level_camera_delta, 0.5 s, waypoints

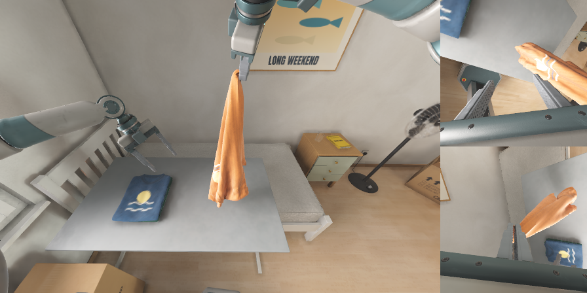R 71 119 470, 5 79 61, -31 59 -75, 5. L -232 440 426, 45 89 -5, 74 -34 59, 90. Base. Camera 920, 0 65 76, 100 0 0

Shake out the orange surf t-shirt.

R511496493499463470498 L514529516488480483491
